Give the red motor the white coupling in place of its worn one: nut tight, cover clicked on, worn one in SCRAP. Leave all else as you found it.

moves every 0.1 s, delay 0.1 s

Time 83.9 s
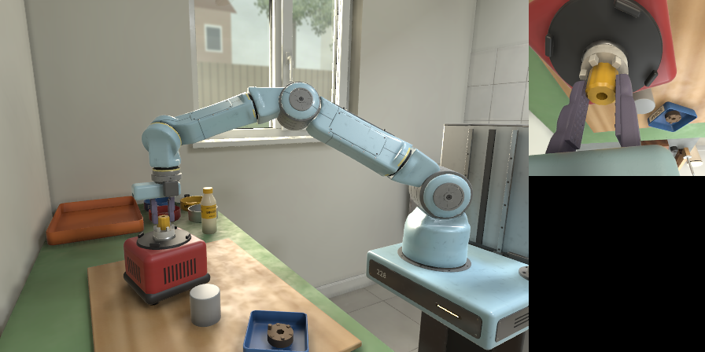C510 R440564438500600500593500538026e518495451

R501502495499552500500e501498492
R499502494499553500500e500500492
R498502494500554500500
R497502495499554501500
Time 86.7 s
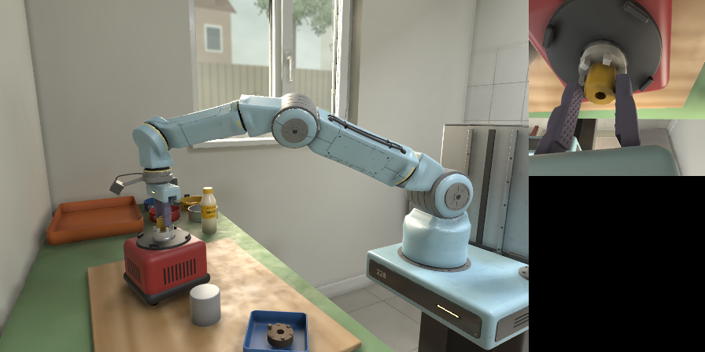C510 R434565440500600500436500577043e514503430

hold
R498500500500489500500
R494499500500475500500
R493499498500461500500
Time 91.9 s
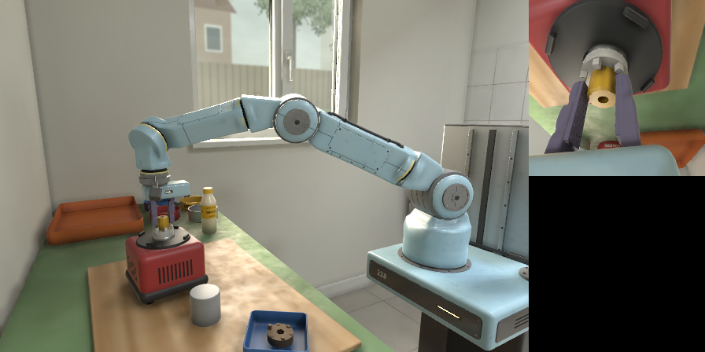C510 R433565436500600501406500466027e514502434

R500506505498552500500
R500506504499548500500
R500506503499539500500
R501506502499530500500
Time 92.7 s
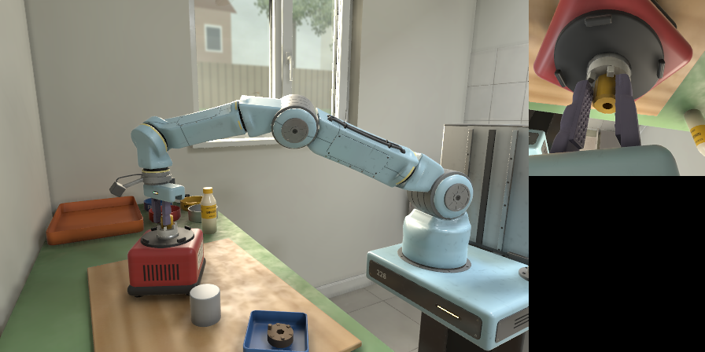C510 R433564439499600500425499566022e514503430

R503506502500513499500
R503507502
hold
R501503505500501500500
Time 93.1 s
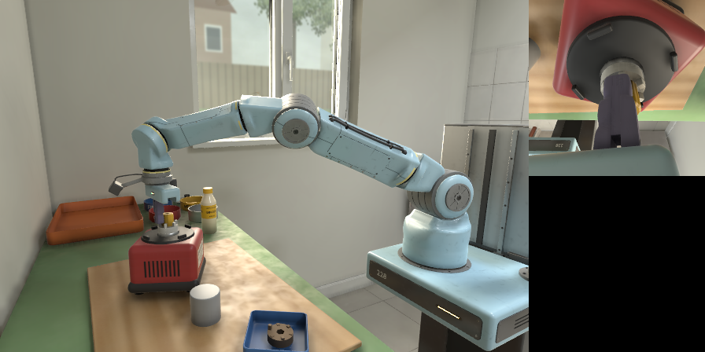C510 R434565439500600500435500576000e515503429

hold
hold
R499497503501501500538
R498492502
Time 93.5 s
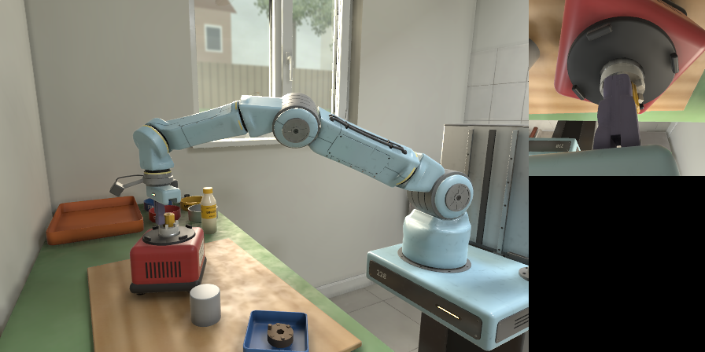C510 R434565439500600499436500576000e515503429

R499482502
R500475504501501499500
R502479512
R502490518
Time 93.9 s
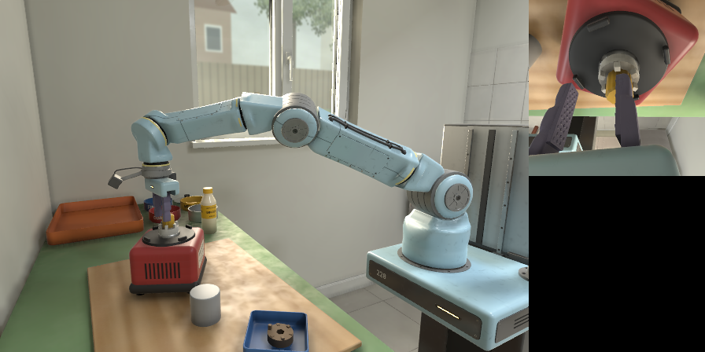C510 R434558441500600501436500577044e515502432

R502498518500500500500
R502499514
R501500507
hold
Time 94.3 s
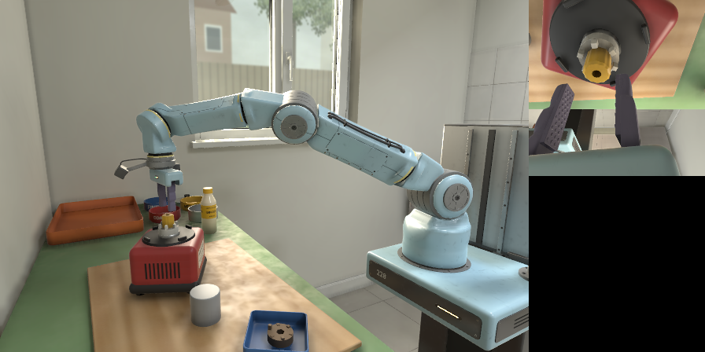C510 R435556447500600501436500577044e515501434

hold
R500500500
hold
R500503498
R500507496499499500500
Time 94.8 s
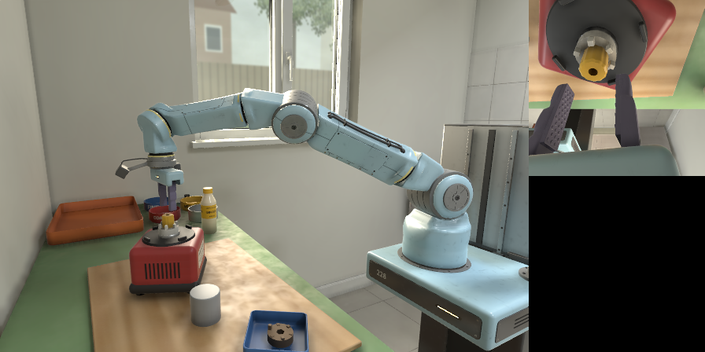C510 R435557448500600501436500577044e515501434

R501513495
R502517496
R502514496
R501509497
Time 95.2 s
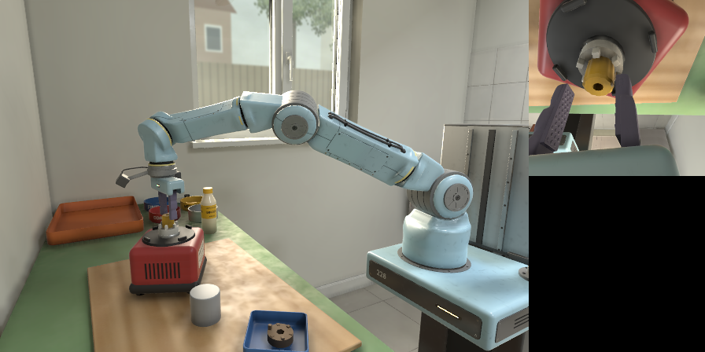C510 R435563445500600500435500576044e515501432

R501505499
hold
hold
R500500500500500500460
R500500500500500500460
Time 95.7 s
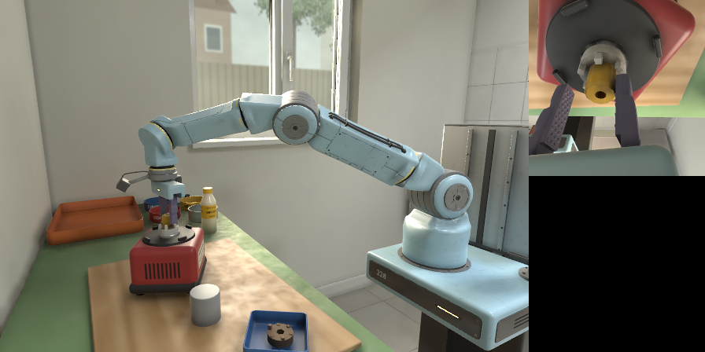C510 R436564445500600500436500576044e515501432

R500500500500500500460
hold
hold
hold
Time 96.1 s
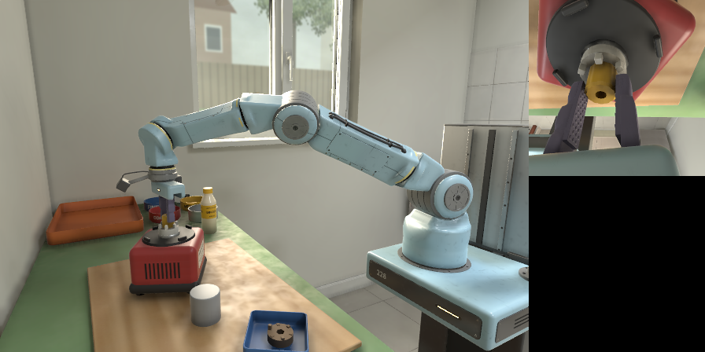C510 R436564445500600500436500577028e515501432

hold
hold
R500496500
R500493499500498500500
R499491496500490500500
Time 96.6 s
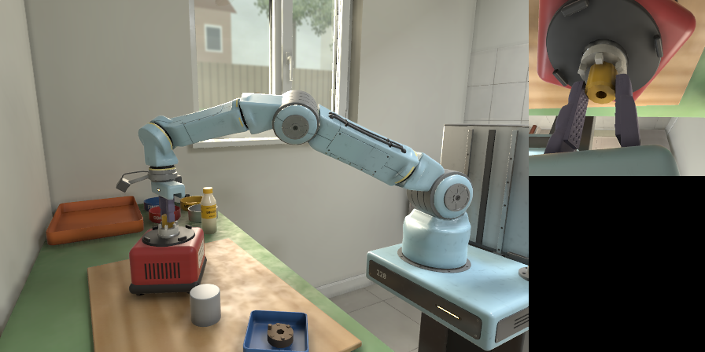C510 R435564445500600500435500576027e515501432

R498491493500481500500
R498495492500478500500
R498494492500478500500
R498494492500478500500
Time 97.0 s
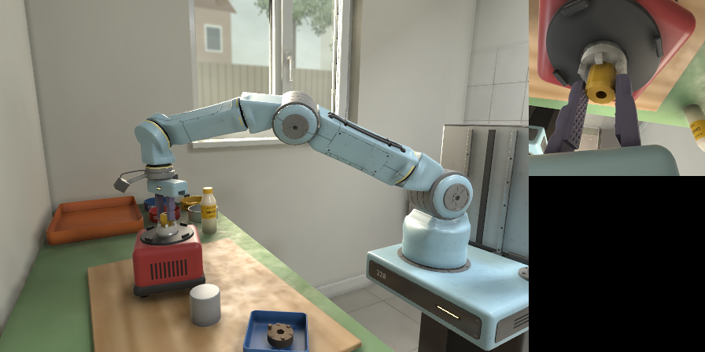C510 R434562442500600501414500552027e515501432

R498496492499478500500
R498500492499480500500
R499500493500483500500
R500502496500490500500
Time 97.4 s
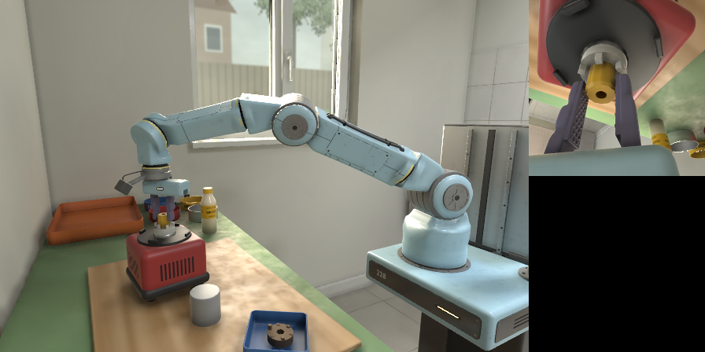C510 R433563438500600500403500524027e514502433

R501503499
R501501500500500499500
hold
hold
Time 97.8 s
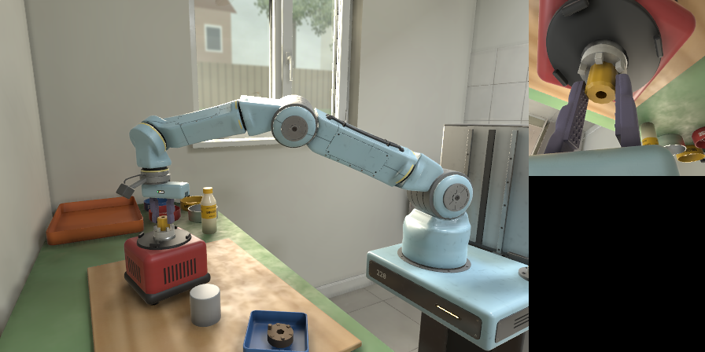C510 R433564438500600500402500521027e514503433

hold
R500501500500501500500
R500504500500503500500
R500504501500511500500
R500504502500519500500
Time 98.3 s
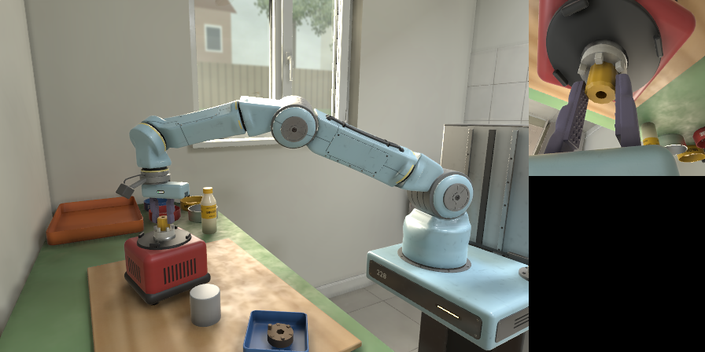C510 R433564438500600500403500526028e514504433

R501504502500522500500
R501504502500520500500
R501504502500513500500
hold
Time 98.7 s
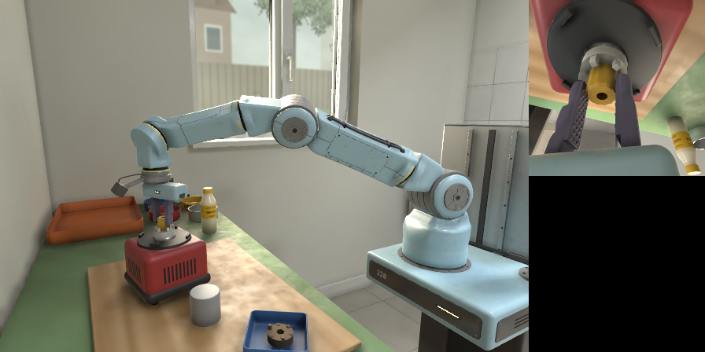C510 R433564439500600500412500548027e514503432

hold
R500504501500510499500
R501504502500517499500
R501504502500519500500
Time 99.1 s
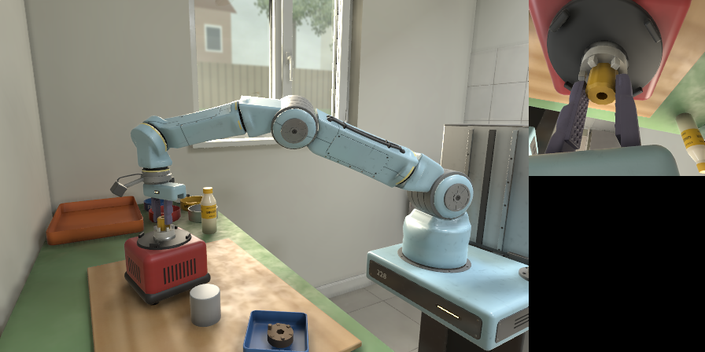C510 R434564439500600500418500557027e514504431

R501504502500517500500
R500504501500512500500
hold
hold
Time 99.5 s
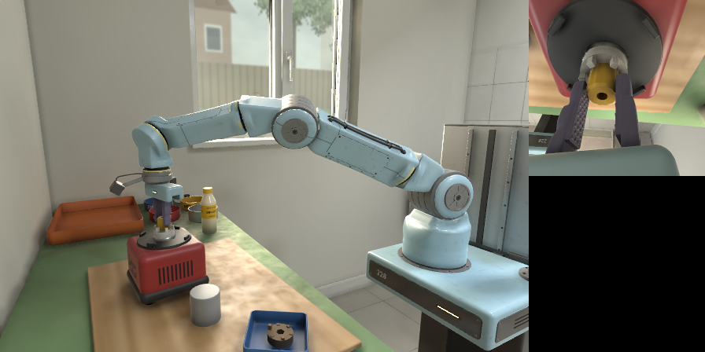C510 R434564440500600500427500568026e514503430

R500501500500501499500
R500501500501500500517
R500500500501499500500
hold
R501500500
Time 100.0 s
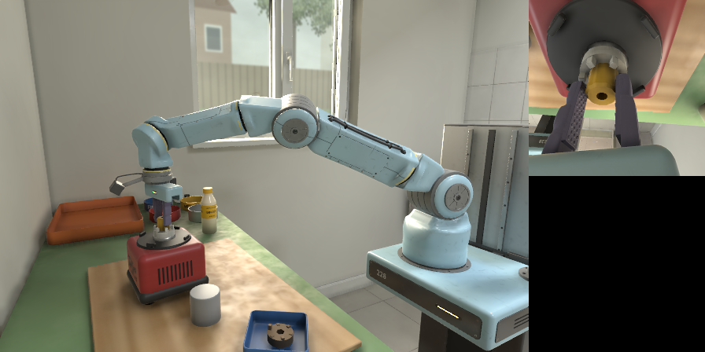C510 R434564440500600500427500568034e514503430

hold
hold
R500495501
R499489502499500500528
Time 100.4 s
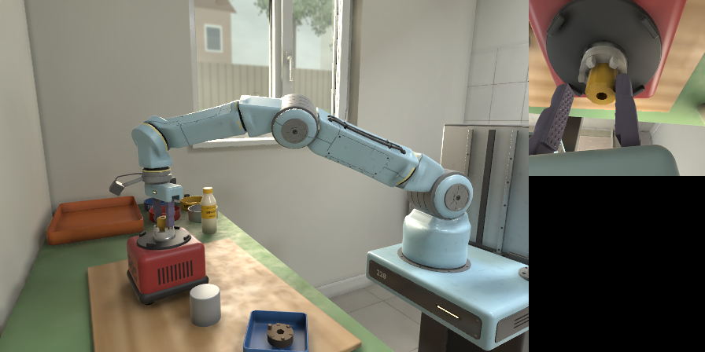C510 R434564440500600500427500568043e514503430

R502478499497501502500
R507473493495501504500
R515478485493501506500
R521489480492502507500e529456493
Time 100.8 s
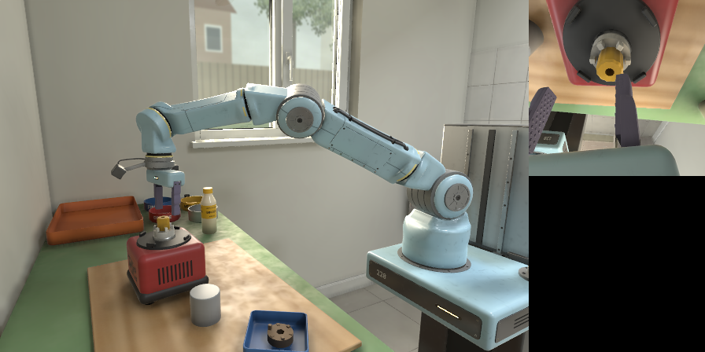C510 R437554437494600493427500569071e520493430

R524495478492502508500
R526502476491502509500
R528511474490502509500
R529519473489502510500
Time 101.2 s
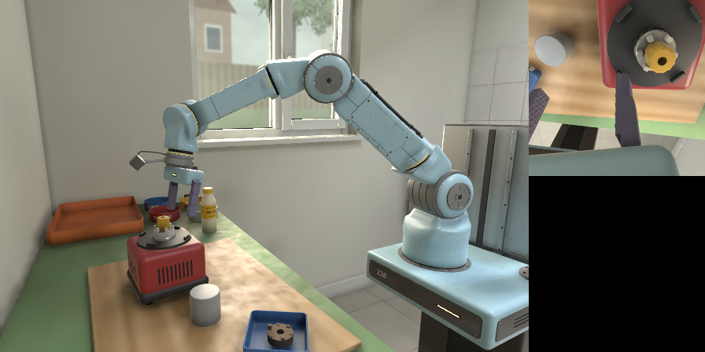C510 R448555426481596481430500571071e533476427

R528527474488502512500
R524532477489503511500
R517530484491503509500
R512527489492502508500
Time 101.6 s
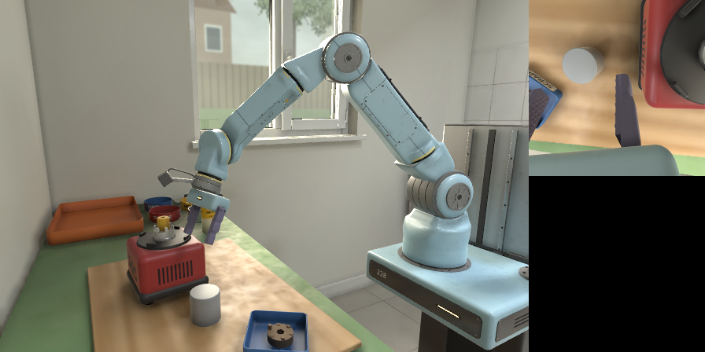C510 R458568416465588467432500574071e539470432

R510525491493501508500
R507521493494501506500
R504515495496501504500
R503512497496501504500
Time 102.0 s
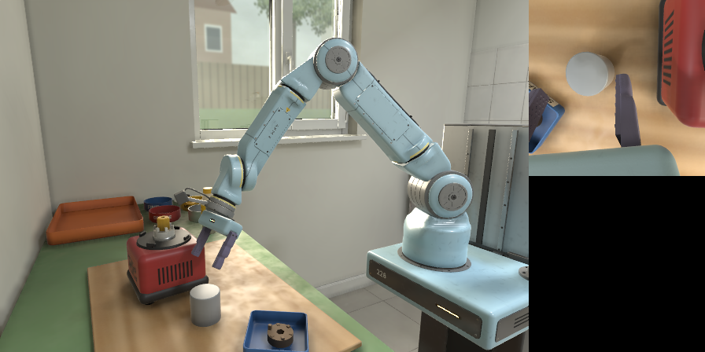C510 R462577413457581461433500575071e535473445

R503511497497501503500
R503512498497501503500
R503512495497500503500e494507499
R503512496497500503500e495505488
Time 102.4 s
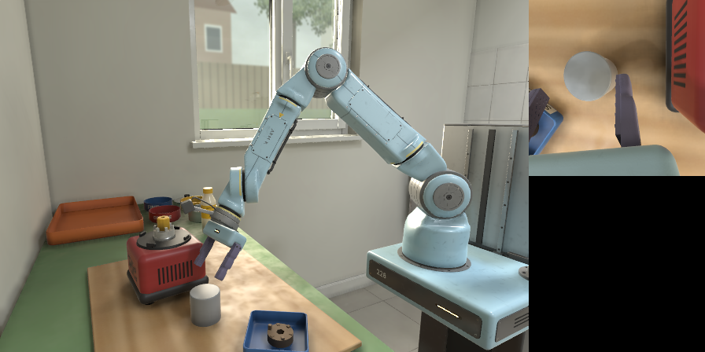C510 R463581411453578458434501575071e533475452

R502510498498501503500e496503484
R500505499499501503500
hold
hold
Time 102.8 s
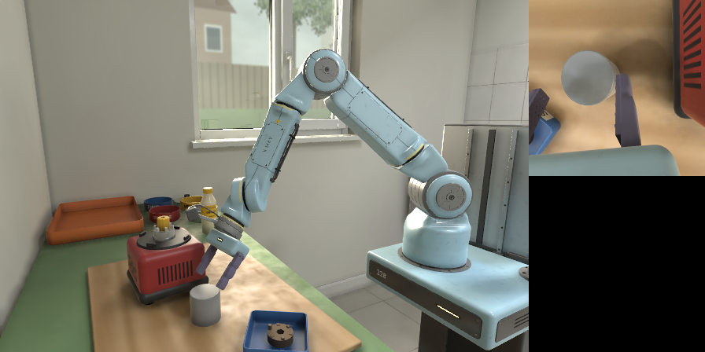C510 R464584410450575457435500576071e531477447

hold
R499505499
R497511497
R495518494
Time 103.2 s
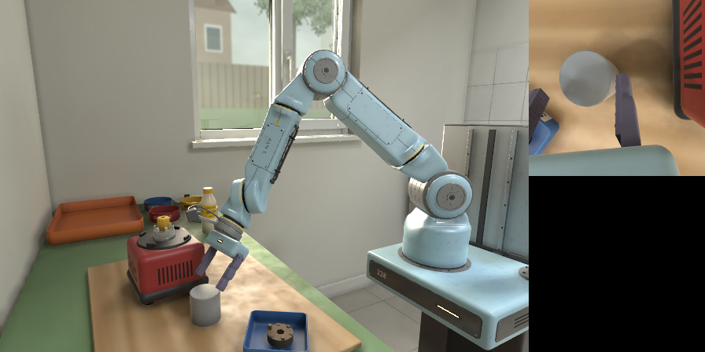C510 R463587410450575457435500576071e529479445

R494522493499499500500
R494522492
R495520493
R496515493
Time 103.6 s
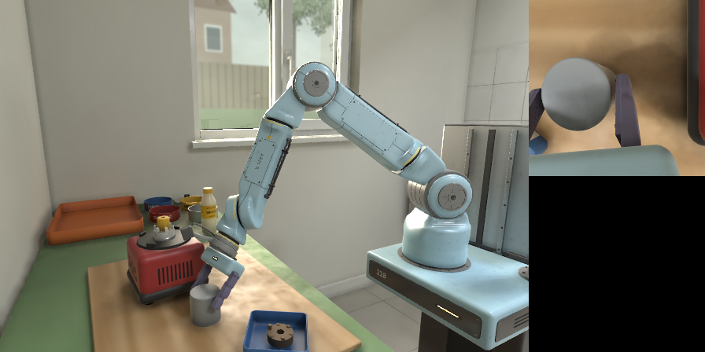C510 R461596407450575456434501575071e524486441

R498510495
R499505498
hold
hold
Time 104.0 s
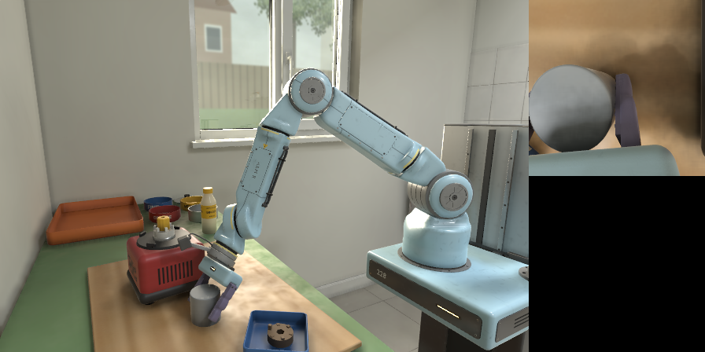C510 R460599405450575456434501575071e522488439

R500500500500500501460
R500500500500500501460
R500500500500500500460
R500500500500500500460
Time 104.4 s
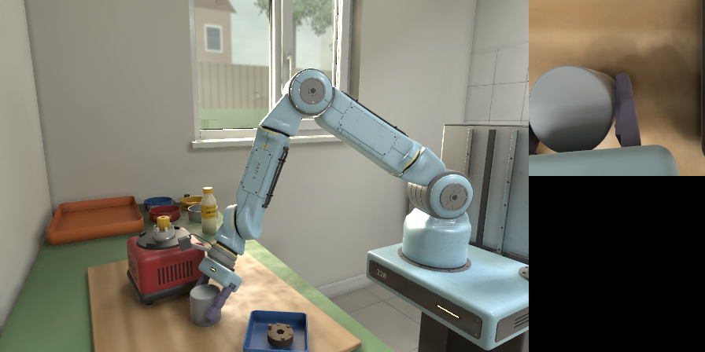C510 R460599405450574456434500575061e522488438

R500499500500500500490
R500500500500500500490
R500500500500500500490
hold
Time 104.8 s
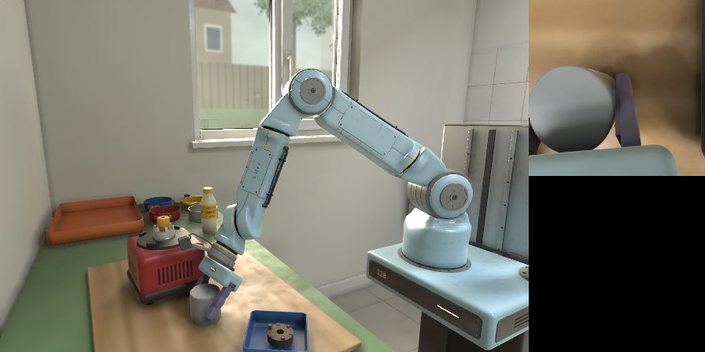C510 R460599405450574456434500575060e522488438

hold
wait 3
R500493501
R499484502500501500500
R496471505500502500500
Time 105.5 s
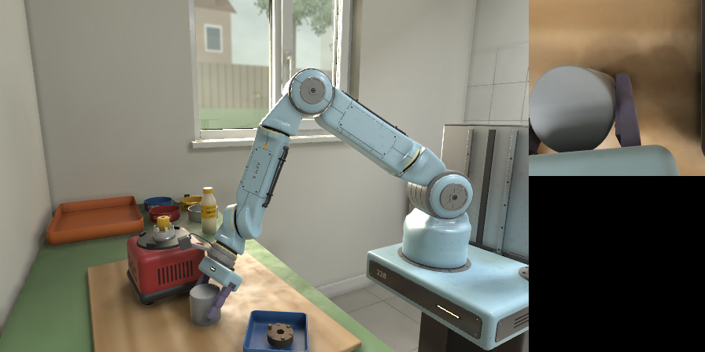C510 R460597406450574456434500575060e524486439

R493461508500504499500e518477523
R492457511500504499500e519478530
R490458513500504500500e517482535
R490463512500504500500e513490540
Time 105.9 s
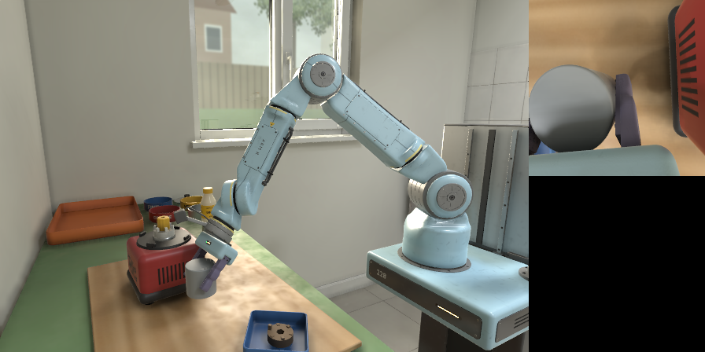C510 R458582409448575458438500578060e530479447

R491472511500503500500
R492479510500502500500
R492483509499502500500
R493483509499502500500
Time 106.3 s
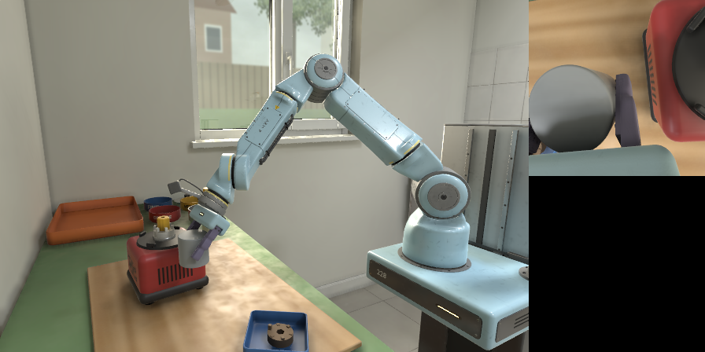C510 R453569414446575462442500581060e533480472

R494482506500502500500
R492481510500502500500
R483472520500504500500
R475464531500505500500
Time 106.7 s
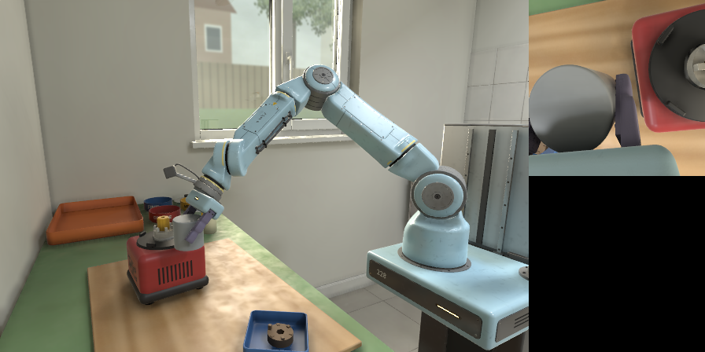C510 R449560418444574463445500583060e535483482

R469467538499506500500
R466476541499506500500
R467492539500505500500
R472505533500504500500
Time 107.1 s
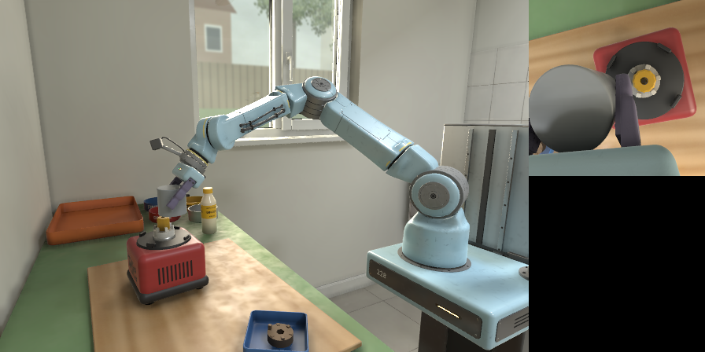C510 R436548435442574467452501588060e534492491

R482512521500503500500
R492512509501502501500
R498507502501501501500
hold
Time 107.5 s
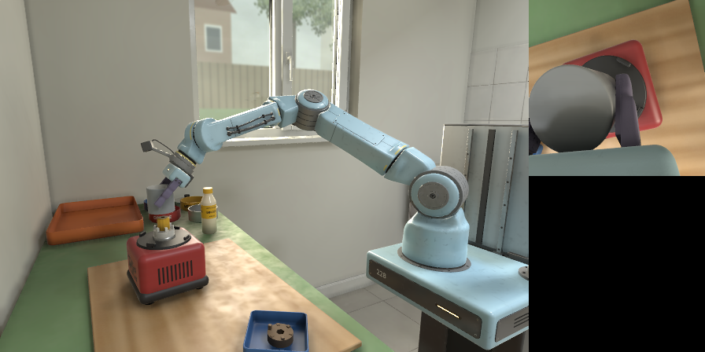C510 R429552443440574470455500589060e531496493

hold
hold
R503504498
R505510497
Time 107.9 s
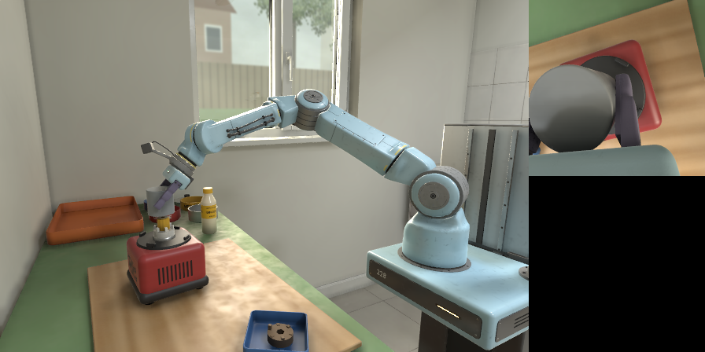C510 R429552443440574470455500590060e531496493

R503517498
R500521499
R500523500
R501521500
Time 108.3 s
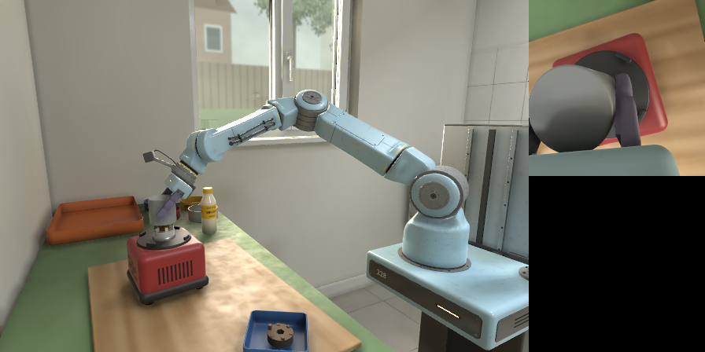C510 R430559442440574470455500590060e531497492

R501517500
R500513500
R500510500
R499509499
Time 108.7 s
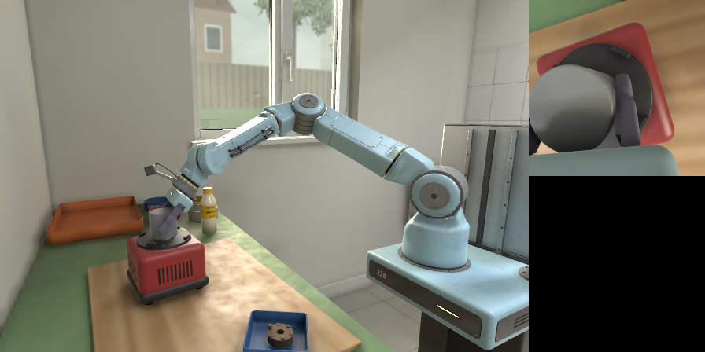C510 R430567442440574470456500590060e529500492

R499509499501500500500
R499511499
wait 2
R499508500
R500505500
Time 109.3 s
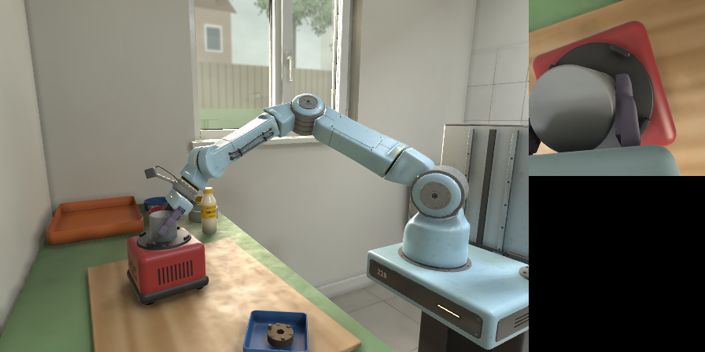C510 R430568442440574470456500590060e528500492

R500501500
R500499499500500499500
R500498499
hold
hold
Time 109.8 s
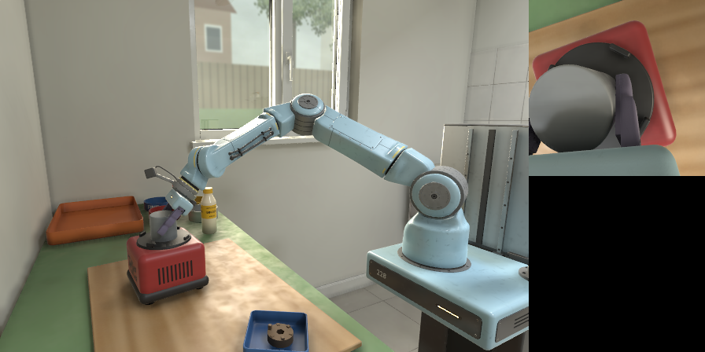C510 R430568442440574470456500590060e529499491

R501498500500500499511
hold
hold
hold
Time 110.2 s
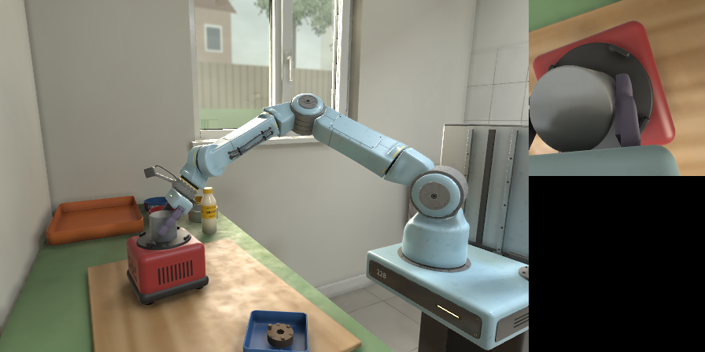C510 R430567442440575470456500590071e529499492

R501498500
R501494502
R503486504
R505478505
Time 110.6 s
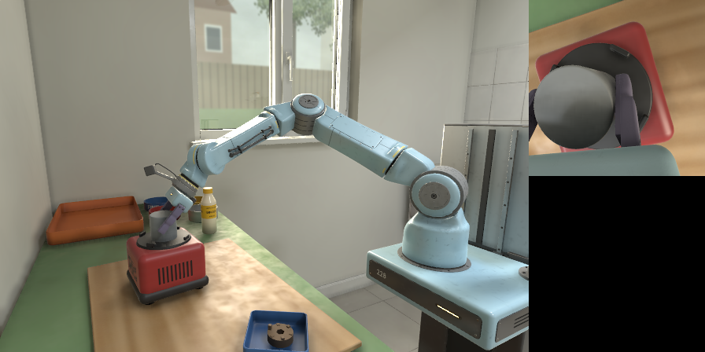C510 R431565442440575470455500590071e529499492

R506471504
R506467503
R505466502
R504468502
